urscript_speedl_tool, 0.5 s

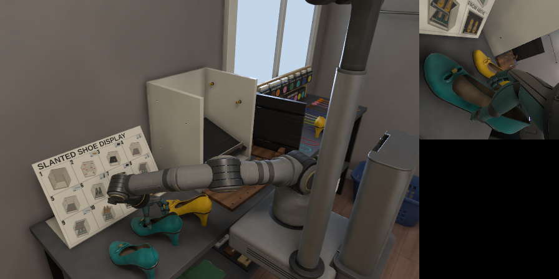R -164 698 773, 22 97 -13, 51 0 86, 68, tips 13 -1 105, 20 79 105, 6 80 105. Base. Camera 773, 1 45 89, 100 -2 0

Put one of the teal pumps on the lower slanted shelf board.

speedl(in_tool([0.000, -0.001, 0.018, 0.00, 0.00, 0.00]), a=5)
rq_move(83)
set_thumb([-0.001, 0.009, 0.000])
set_index([0.000, -0.005, 0.000])
set_middle([0.000, -0.015, 0.000])
set_base([0.000, 0.000, 0.000])
